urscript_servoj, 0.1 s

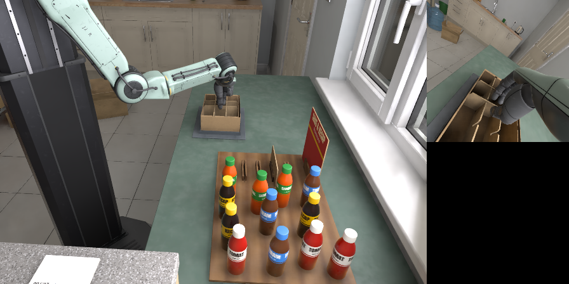R joints -74 20 78 35 -74 -57, 114 591 876, -7 5 -100, -62 78 8, 15, tips 19 38 148, 31 72 150, 8 73 150, -13 50 71. Torso joints 743. Base. Camera 944 -266 1467, -59 58 -55, 70 72 1
servoj([-1.2939, 0.3442, 1.3584, 0.6102, -1.2982, -0.9879])
rq_move(222)
set_thumb([0.019, 0.038, 0.148])
set_index([0.031, 0.072, 0.150])
set_middle([0.008, 0.073, 0.150])
set_ring([-0.013, 0.050, 0.071])
set_torso([0.743])
set_base([0.000, 0.000, 0.0000])

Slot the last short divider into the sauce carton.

servoj([-1.2795, 0.3310, 1.4424, 0.5891, -1.3389, -0.9225])
rq_move(205)
set_thumb([0.019, 0.035, 0.148])
set_index([0.031, 0.076, 0.150])
set_middle([0.008, 0.076, 0.150])
set_ring([-0.013, 0.049, 0.077])
